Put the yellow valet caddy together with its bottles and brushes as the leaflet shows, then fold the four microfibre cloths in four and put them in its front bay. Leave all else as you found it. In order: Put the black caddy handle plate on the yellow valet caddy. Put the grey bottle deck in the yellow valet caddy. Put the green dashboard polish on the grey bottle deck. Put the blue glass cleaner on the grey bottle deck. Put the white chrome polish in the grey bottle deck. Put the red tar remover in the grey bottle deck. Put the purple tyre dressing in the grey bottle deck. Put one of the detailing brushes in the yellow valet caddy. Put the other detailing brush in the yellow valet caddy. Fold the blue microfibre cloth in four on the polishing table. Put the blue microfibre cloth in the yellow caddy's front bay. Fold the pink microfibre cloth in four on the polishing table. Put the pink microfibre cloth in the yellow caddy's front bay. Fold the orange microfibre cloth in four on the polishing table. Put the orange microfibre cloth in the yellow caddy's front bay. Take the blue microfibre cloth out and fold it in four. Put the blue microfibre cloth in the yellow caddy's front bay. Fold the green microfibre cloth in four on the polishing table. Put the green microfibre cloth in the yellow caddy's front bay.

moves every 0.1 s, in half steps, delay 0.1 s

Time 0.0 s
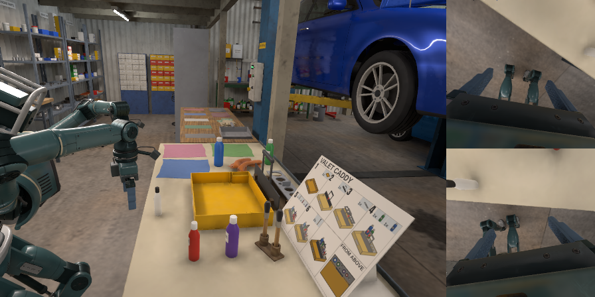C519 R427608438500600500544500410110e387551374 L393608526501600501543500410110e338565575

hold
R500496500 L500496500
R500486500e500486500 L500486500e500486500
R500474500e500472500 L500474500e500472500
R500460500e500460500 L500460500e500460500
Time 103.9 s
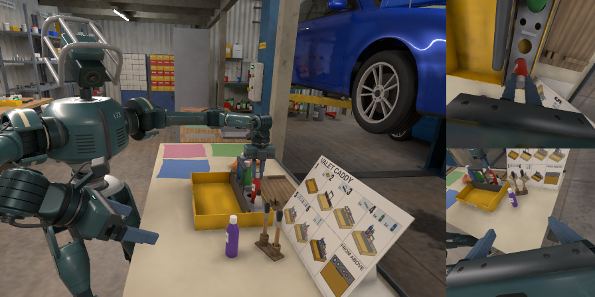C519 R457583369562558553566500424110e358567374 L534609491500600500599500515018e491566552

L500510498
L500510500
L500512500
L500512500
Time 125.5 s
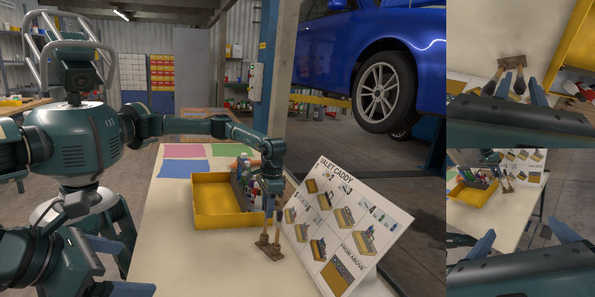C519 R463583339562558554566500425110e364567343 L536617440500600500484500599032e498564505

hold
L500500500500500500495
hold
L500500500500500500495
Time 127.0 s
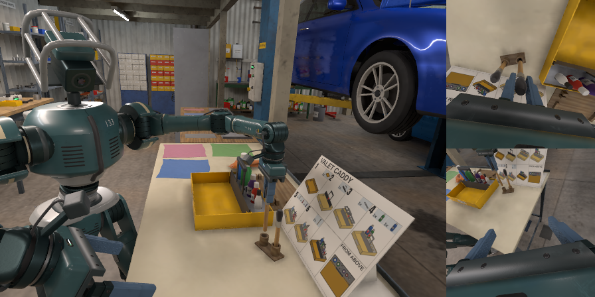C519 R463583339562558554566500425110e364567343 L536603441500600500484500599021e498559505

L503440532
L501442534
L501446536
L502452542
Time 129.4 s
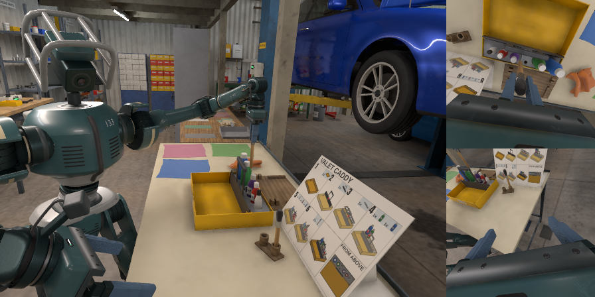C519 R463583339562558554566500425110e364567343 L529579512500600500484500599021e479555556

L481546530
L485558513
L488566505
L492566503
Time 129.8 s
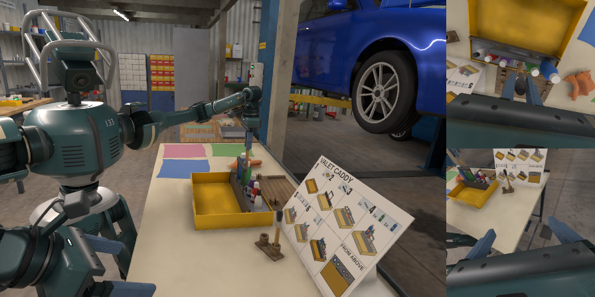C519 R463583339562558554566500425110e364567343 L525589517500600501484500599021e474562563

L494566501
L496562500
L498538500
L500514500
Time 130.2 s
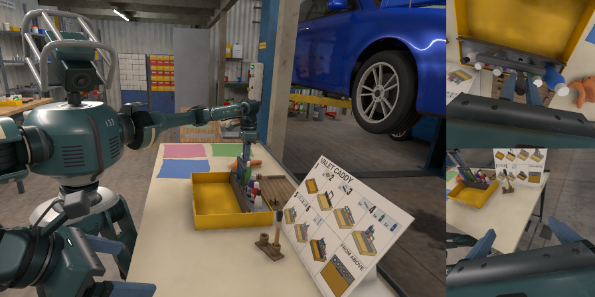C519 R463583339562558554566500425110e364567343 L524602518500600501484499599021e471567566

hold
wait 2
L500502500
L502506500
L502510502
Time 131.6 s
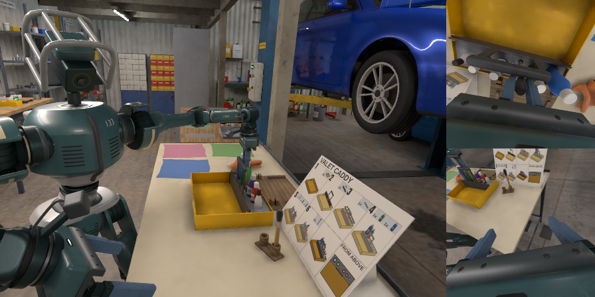C519 R463583339562558554566500425110e364567343 L525608518500600501484499599021e470568566

L500512500
L500512500
L500512500
L500512500
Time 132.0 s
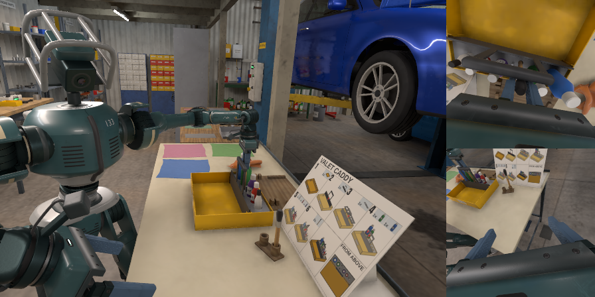C519 R463583339562558554566500425110e364567343 L525610518500600501484500599021e470568567

L500512500
L500512500
L500512500
L500512500
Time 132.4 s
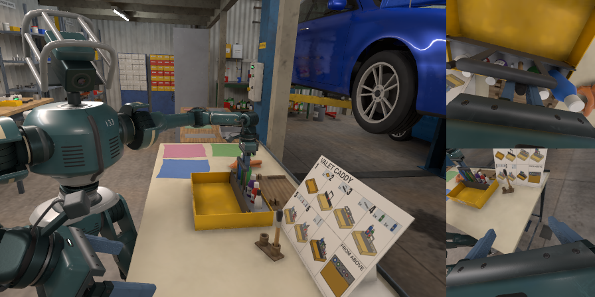C519 R463583339562558554566500425110e364567343 L525613518500600500484500599021e469569567

L500512500
L500512500
L500512500
L500510500
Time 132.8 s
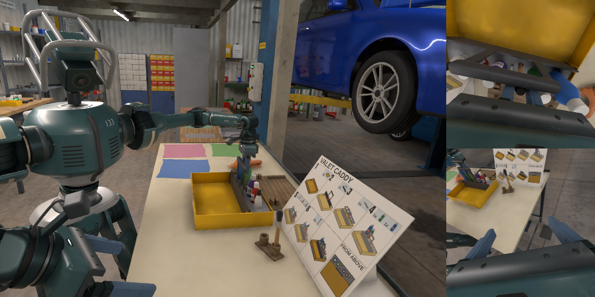C519 R463583339562558554566500425110e364567343 L525616518500600501484500599021e469569567

L500510500
L500512500
hold
L500504500
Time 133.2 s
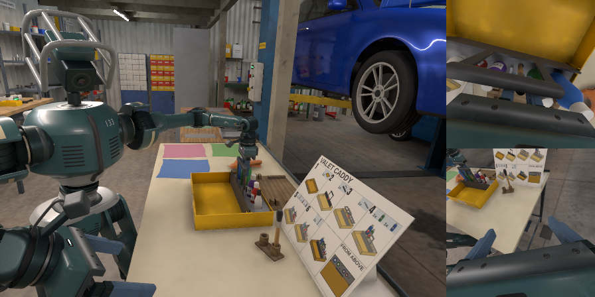C519 R463583339562558554566500425110e364567343 L525618518500600500484500599021e469569567

hold
hold
L500500500500500500510
hold
hold
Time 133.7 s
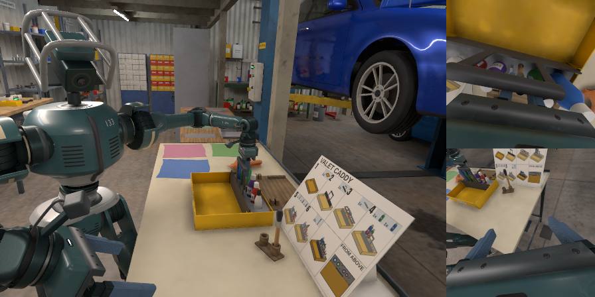C519 R463583339562558554566500425110e364567343 L525618518500600500484500599029e469569567

hold
hold
hold
hold
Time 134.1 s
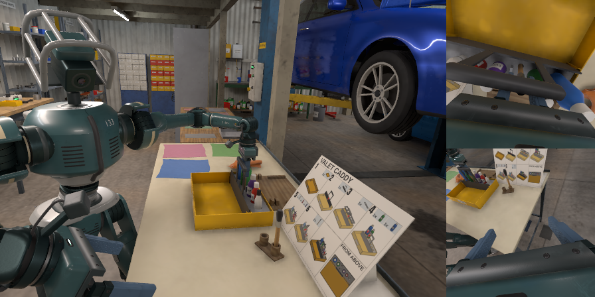C519 R463583339562558554566500425110e364567343 L525618518500600500484500599031e469569567

hold
hold
L500494500
L500466500
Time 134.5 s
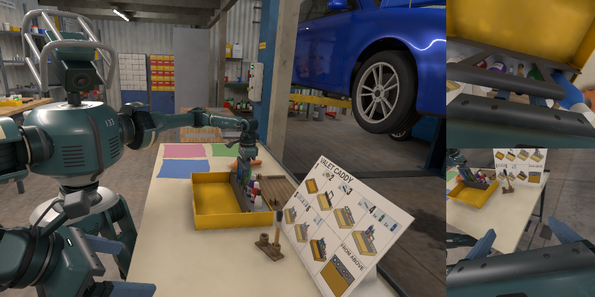C519 R463583339562558554566500425110e364567343 L525618518500600500484500599031e469569567

L502438498
L505426491
L510430481
L519438464
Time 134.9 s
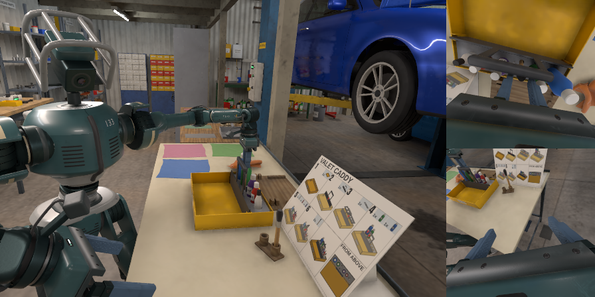C519 R463583339562558554566500425110e364567343 L525606517500600500484500599031e470567566

L523450448500500502500
L524466435
L519480430
L517490424
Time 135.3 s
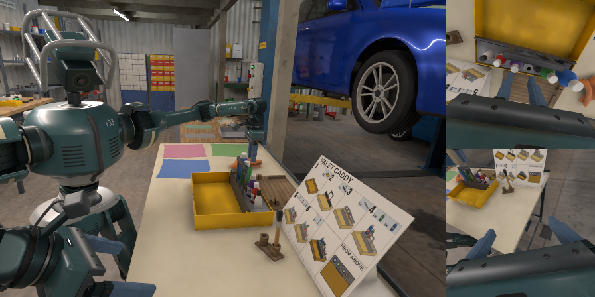C519 R463583339562558554566500425110e364567343 L530597505499600501484499599031e478559559

L515498422e532464451
L515502420e529462447
L515500420
L513500420
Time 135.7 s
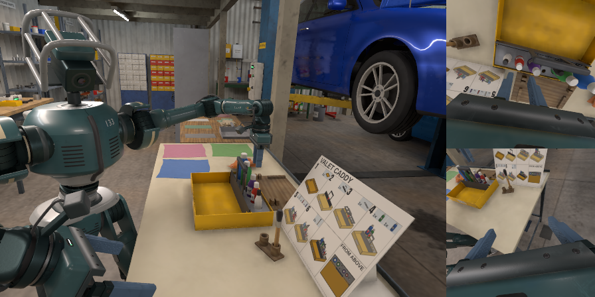C519 R463583339562558554566500425110e364567343 L533596489499600501484499599031e485552548

L513500420
L515502420
L515502420
L515502420
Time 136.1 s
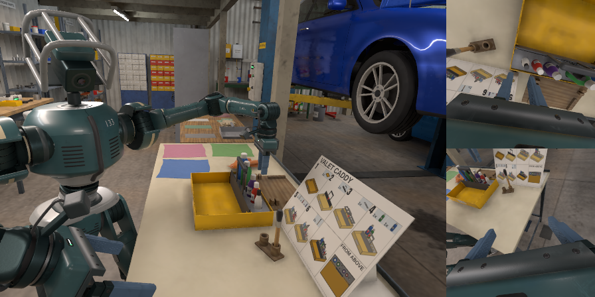C519 R463583339562558554566500425110e364567343 L536596473499600501484499599031e491547534

L513500420
L513500420
L515500420
L515502422
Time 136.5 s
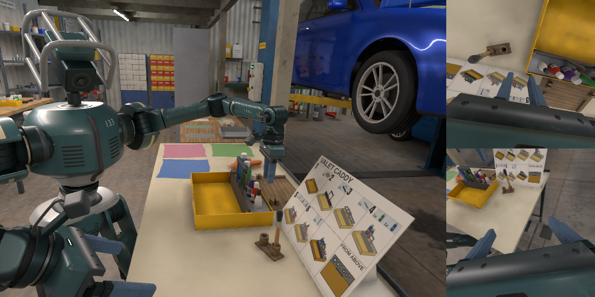C519 R463583339562558554566500425110e364567343 L538596456499600501484499599031e494545518

L515502420
L513506422
L513512424
L513522426
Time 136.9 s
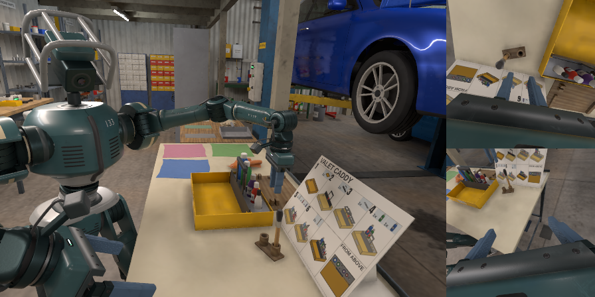C519 R463583339562558553566500425110e364567343 L541597440499600501484499599031e495545500

L512528433
L506522457498500498500
hold
L502500500
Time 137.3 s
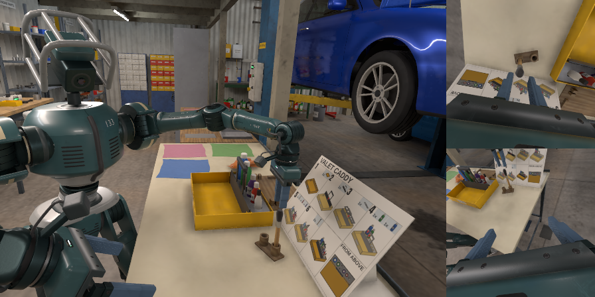C519 R463583339562558554566500425110e364567343 L543601428500600500484500599031e493550484

hold
hold
hold
hold
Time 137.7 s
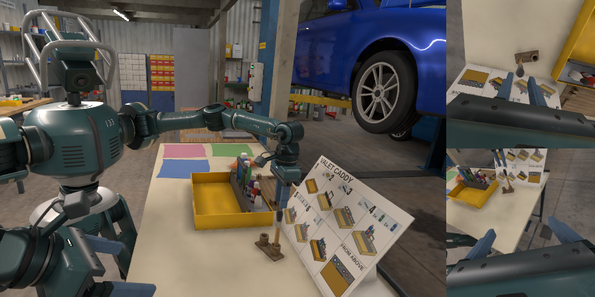C519 R463583339562558554566500425110e364567343 L543601428500600500484500599031e493550484

hold
hold
L500520500
L500540500
L500552502
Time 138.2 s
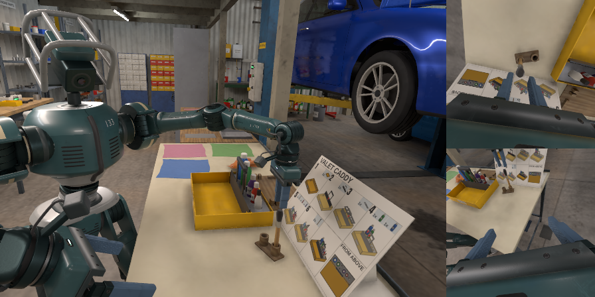C519 R463583339562558554566500425110e364567343 L543603428500600500484500599031e493550484

L500550502
L500550500
L500546500
L500530500
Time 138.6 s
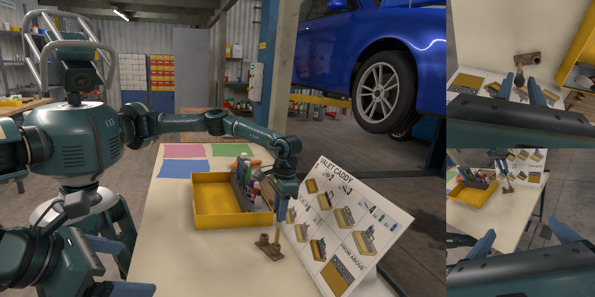C519 R463583339562558554566500425110e364567343 L543613428500600500484500599031e494555485

hold
hold
hold
hold
L500500500500500500495
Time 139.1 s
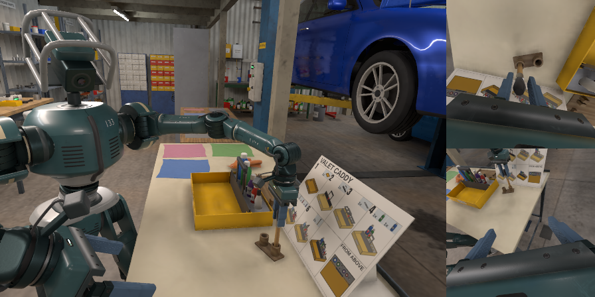C519 R463583339562558554566500425110e364567343 L543617428500600500484500599031e494557485

hold
L500500500500500500495
hold
L500500500500500502495
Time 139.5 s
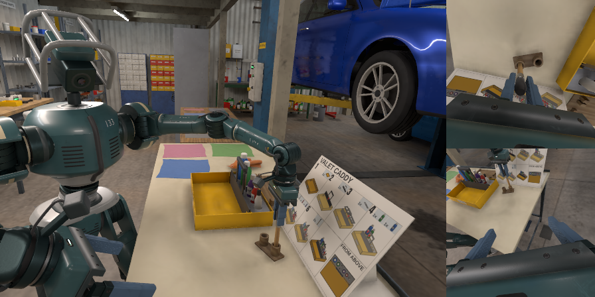C519 R463583339562558554566500425110e364567343 L543617428500600500484500599022e494557485

hold
hold
hold
L500472500500500498500
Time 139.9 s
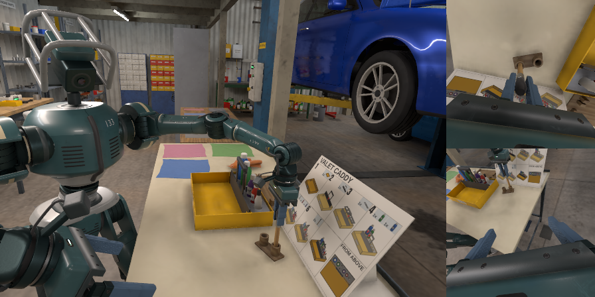C519 R463583339562558554566500425110e364567343 L543617428499600500484500599021e494557485

L498444500
L499428506
L496436518502498500500e498462516
L497442532e499460532
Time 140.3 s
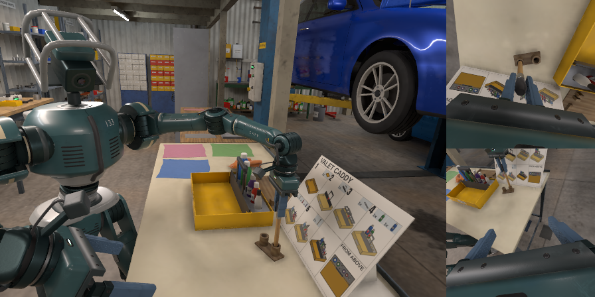C519 R463583339562558554566500425110e364567343 L543608429500600500484500599021e494552486

L496446543
L497450549
L495450549
L495456553
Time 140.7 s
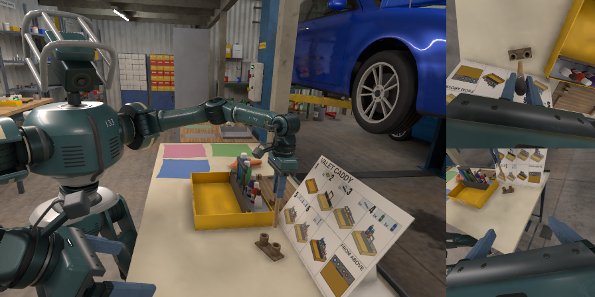C519 R463583339562558554566500425110e364567343 L542596437501600500483500599021e494545494

L495464557
L496472563
L494474565
L494476565
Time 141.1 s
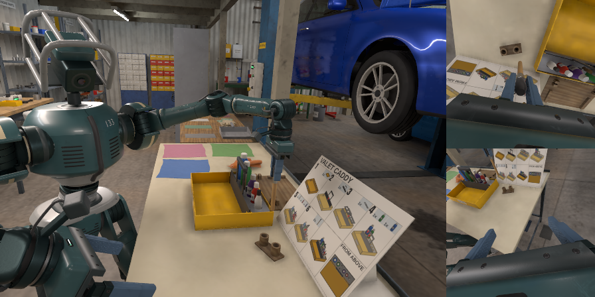C519 R463583339562558554566500425110e364567343 L541588449500600500483500599021e494541506

L494476567
L496476567
L496476567
L494478565
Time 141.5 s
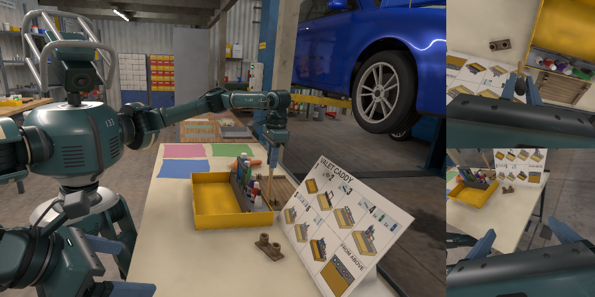C519 R463583339562558554566500425110e364567343 L540583462500600500483500599021e493540519

L494478565500502500500
L494486567
L493494571
L493498571
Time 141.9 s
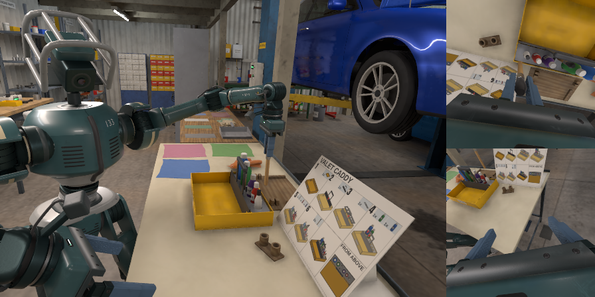C519 R463583339562558554566500425110e364567343 L539579476501600500484500599021e490541531

L492496569
L492496569
L492496569
L495498571
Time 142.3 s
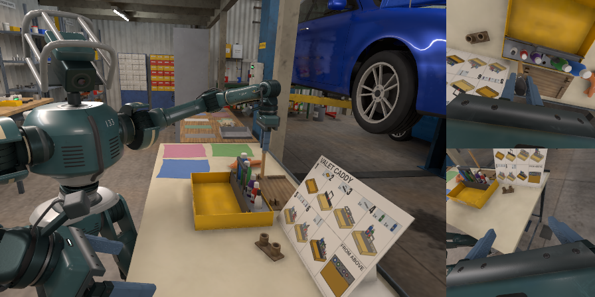C519 R463583339562558554566500425110e364567343 L537579491500600500484500599021e487545542

L492498569
L492500569
L492502567
L494516565
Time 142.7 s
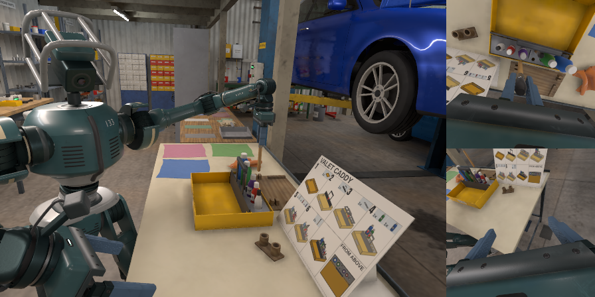C519 R463583339562558554566500425110e364567343 L536579505501600500484500599021e482550551

L496530561
L496544545
L494556527
L495564515
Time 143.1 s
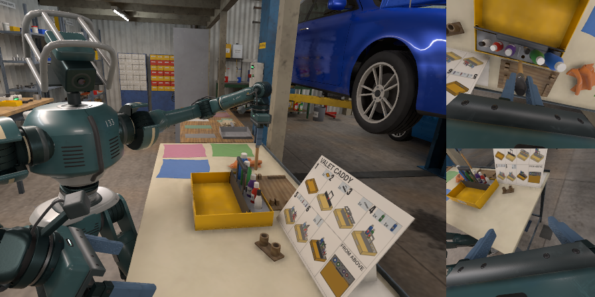C519 R463583339562558554566500425110e364567343 L535584517500600500484500599021e478557558

L497568508
L498570504
L500566502
L500542500
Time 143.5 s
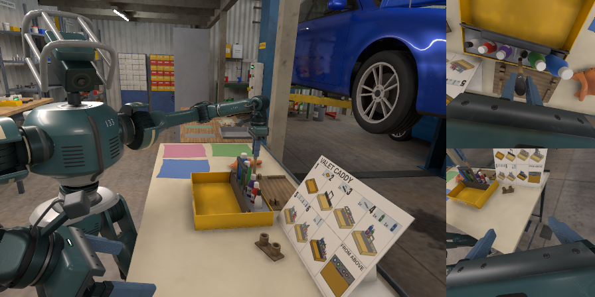C519 R463583339562558554566500425110e364567343 L534598520500600500484500599021e475562562

hold
hold
hold
hold
L500500500
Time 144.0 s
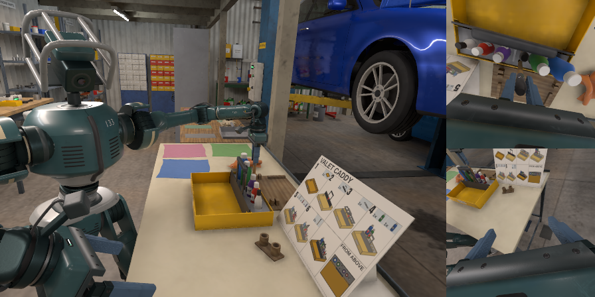C519 R463583339562558554566500425110e364567343 L534603520500600500484500599021e475563562

L500504500
L502510500
L502512500
L500512500
L500512500
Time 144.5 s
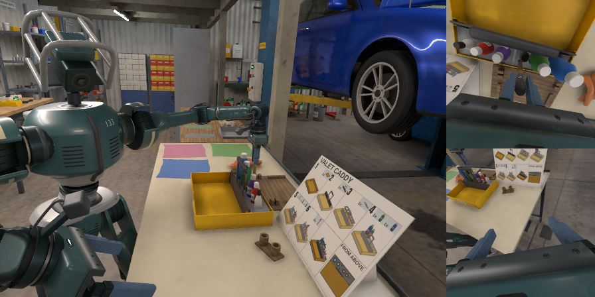C519 R463583339562558554566500425110e364567343 L535605520500600500484500599021e475563562

L500512500
L500512500
L500512500
L500512500
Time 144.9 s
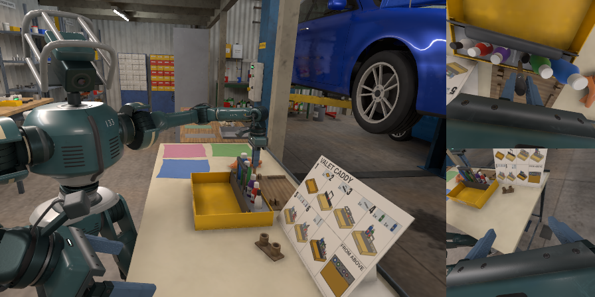C519 R463583339562558554566500425110e364567343 L535607519500600500484500599021e474564563

L500512500
L500512500
L500512502
L500512500
